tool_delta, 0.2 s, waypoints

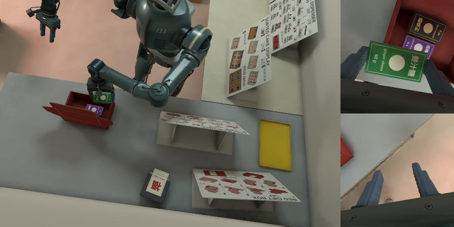R -536 1067 795, -30 87 -40, -80 -1 60, 50. L -250 1156 509, -2 97 -26, -100 0 7, 94. Base. Camera 1313, 7 93 35, 100 -8 0

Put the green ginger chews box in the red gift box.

R500500500500500500500 L514550513497507509486 B500500500
